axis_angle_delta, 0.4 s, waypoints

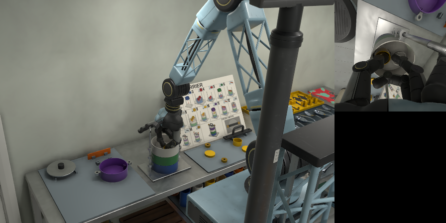R 620 8 132, 15 6 -99, 96 24 15, 6, tips 0 -17 177, 30 123 158, 0 13 178, -30 -25 119. Base. Camera -506 774 972, 74 -50 -45, -56 -83 2

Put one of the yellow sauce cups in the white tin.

position: -1.0 -1.0 3.0; rotation: 0.28 -0.96 -0.06 0.2; gripper: 1.0; thumb: 0.0 -0.3 -0.3; index: 0.0 -0.1 0.1; middle: 0.0 0.0 0.0; ring: 0.0 0.0 0.0
base: 0.0 0.0 0.0
